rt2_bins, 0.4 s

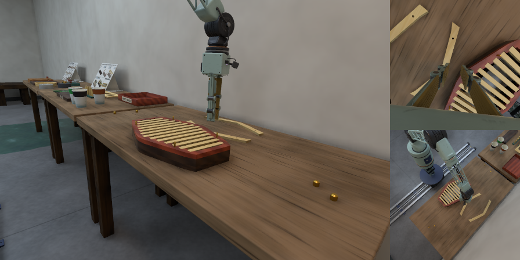R 940 -109 104, -1 -1 -100, -89 -45 2, 40. Camera 273 -741 307, 64 71 -29, 75 -66 4

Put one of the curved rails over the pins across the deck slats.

0 149 146 95 128 128 100 197
